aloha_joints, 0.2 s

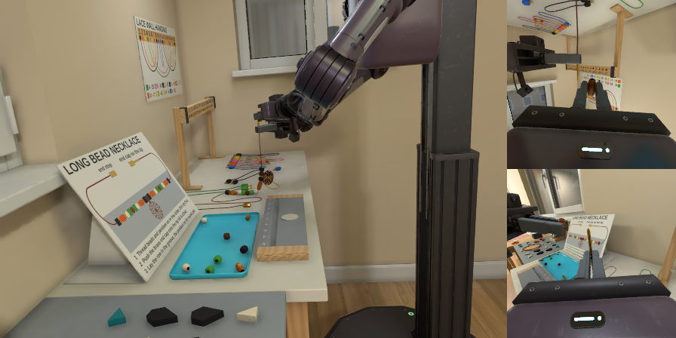R joints -31 51 -15 109 0 32 -148, 421 -175 223, 71 70 0, 70 -71 -1, 4. L joints 44 37 -102 118 33 -25 35, 411 -106 275, 63 -75 -22, 77 63 8, 15. Torso joints 835. Base. Camera 305 1141 417, 11 -96 -24, -99 -9 -8
[0.774, 0.651, -1.778, 2.062, 0.574, -0.443, 0.616, 0.13, -0.542, 0.892, -0.260, 1.909, 0.008, 0.558, -2.591, 0.03, 0.835, 0.000, 0.000, 0.000]

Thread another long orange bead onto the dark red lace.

[0.680, 0.471, -1.772, 1.955, 0.774, -0.394, 0.506, 0.08, -0.540, 0.891, -0.261, 1.908, 0.007, 0.558, -2.591, 0.00, 0.836, 0.000, 0.000, 0.000]
